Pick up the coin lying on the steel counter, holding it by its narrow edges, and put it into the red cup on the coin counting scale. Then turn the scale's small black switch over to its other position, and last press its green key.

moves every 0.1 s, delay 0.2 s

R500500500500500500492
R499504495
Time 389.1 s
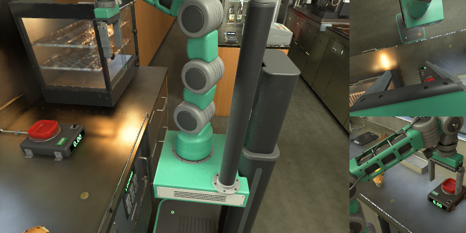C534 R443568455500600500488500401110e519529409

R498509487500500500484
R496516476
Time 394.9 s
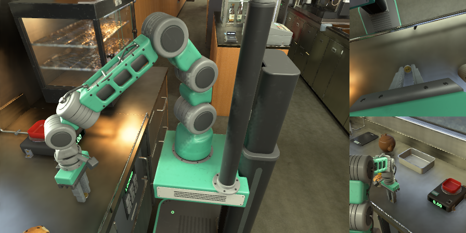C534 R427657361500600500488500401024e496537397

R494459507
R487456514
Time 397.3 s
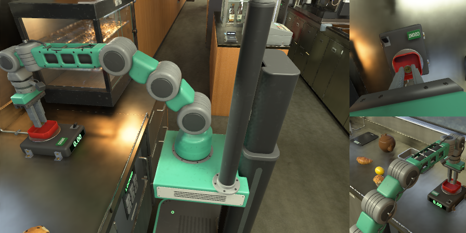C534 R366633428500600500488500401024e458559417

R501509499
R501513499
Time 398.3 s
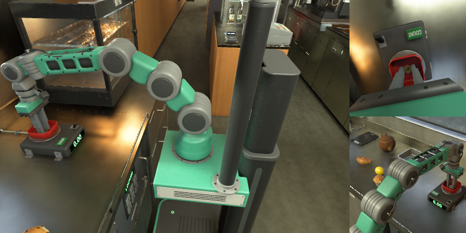C534 R366642427500600500488500401024e458560416

hold
hold
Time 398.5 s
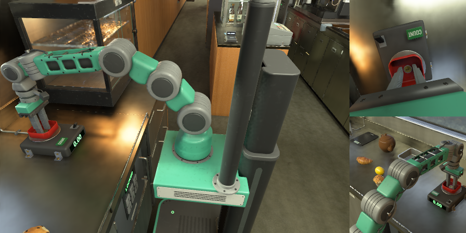C534 R366642427500600500488500401034e458560416

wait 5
R500489500
R502478501500500500490
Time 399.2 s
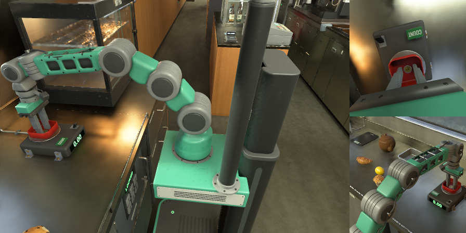C534 R366642427500600500488500401033e458560416

R513472504
R526473507500500500478
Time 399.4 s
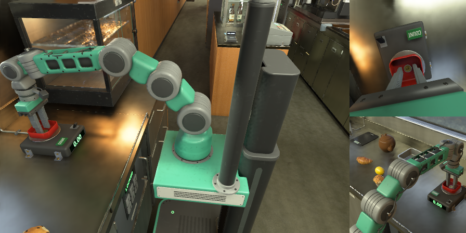C534 R367638427500600500488500401033e458558416

R539481511
R548493513500500499471
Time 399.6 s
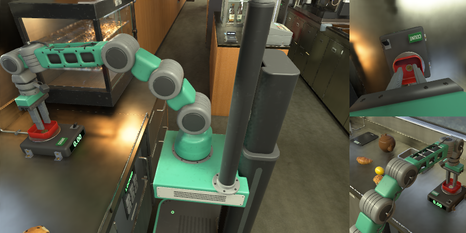C534 R372632429499600500488500401029e464553417

R552500515
R551503514
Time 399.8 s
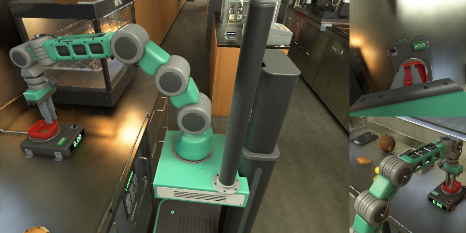C534 R382630431500600500488500401011e473546417

R542513512
R530524508
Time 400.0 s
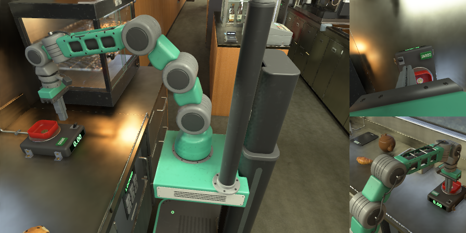C534 R393631435499600500488500401000e482540417

R516527504
R506522502
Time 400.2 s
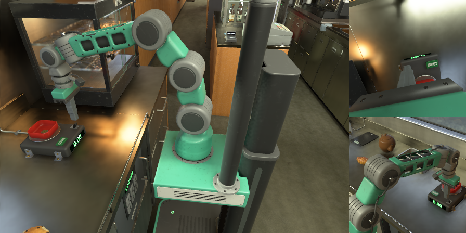C534 R400636436500600500488500401000e486539417

R501513501
hold
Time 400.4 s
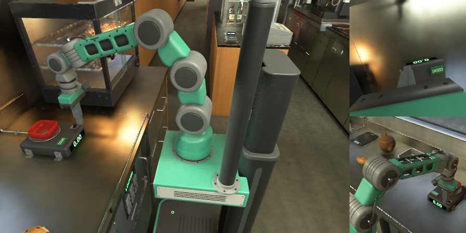C534 R401641437500600500488500401000e486539417

hold
hold
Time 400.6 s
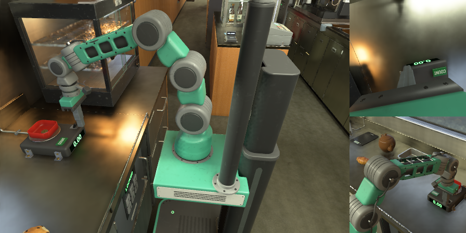C534 R401642437500600500488500401000e485539417

R496500500
R492500501
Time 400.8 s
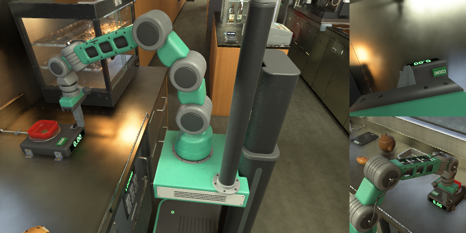C534 R401642437500600500488500401000e485539417

R489499501
R489499501
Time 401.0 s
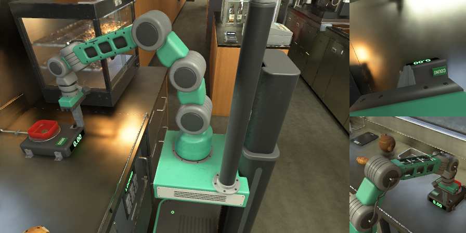C534 R400642437500600500488500401000e484540417

R487499502
R488502502500500501500
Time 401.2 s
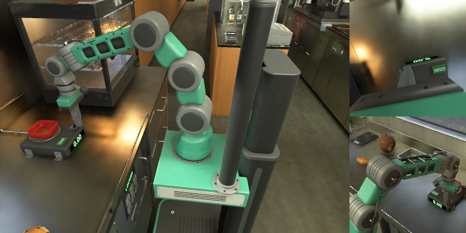C534 R398641437501600500488500401000e482541418

hold
R498502500
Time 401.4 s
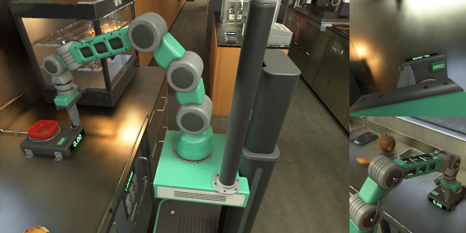C534 R396641438500600500488500401000e481542418

hold
hold
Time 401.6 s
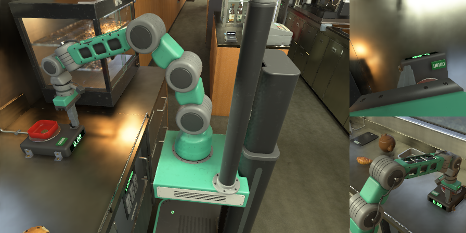C534 R395642438500600500488500401000e480542418

R499495492
R498490482
R495490470
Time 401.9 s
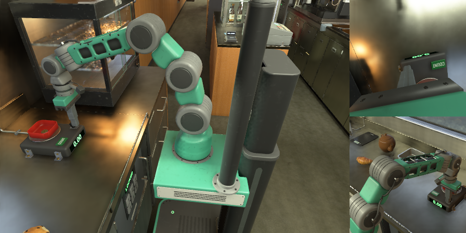C534 R395641437500600500488500401000e481542418

R491494462
R489499459
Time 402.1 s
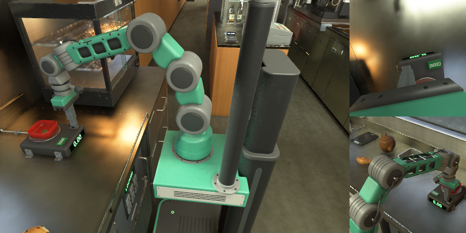C534 R394639432500600500488500401000e481541416

R490503461
R493508472
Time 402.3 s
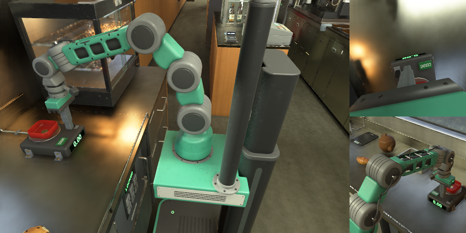C534 R392638424500600500488500401000e480542413

R496511484
R499508494
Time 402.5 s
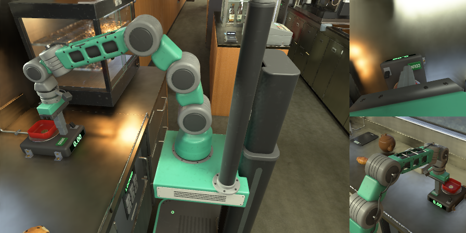C534 R390639416500600501488501401000e478542411

R500503498
hold
